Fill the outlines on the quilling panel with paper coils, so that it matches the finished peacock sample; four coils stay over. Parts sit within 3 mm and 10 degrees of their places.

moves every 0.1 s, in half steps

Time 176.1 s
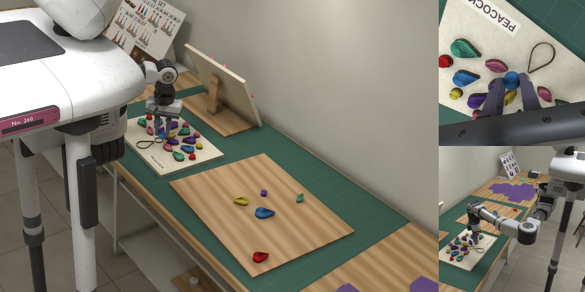C534 R479750630500600500401500515024e395692598

R481512545e502512501
R490514526502502501500
R496516515
R498510508
R499512502
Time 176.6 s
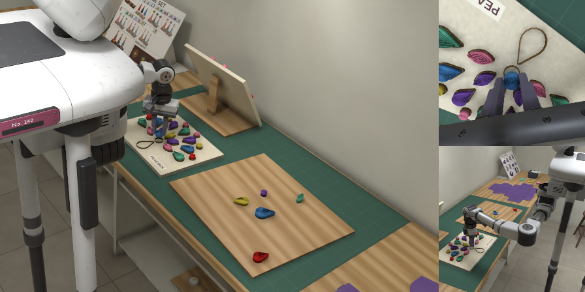C534 R477753636500600500401500516024e395695598

hold
hold
hold
R500506500
R500514500
R500518500
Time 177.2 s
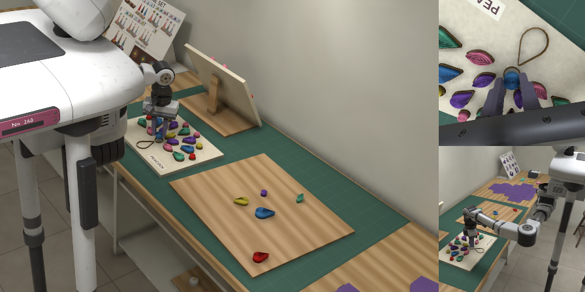C534 R477755636500600500401500516024e395696598

R500516500
R500514500
R500512500
R500508500
hold
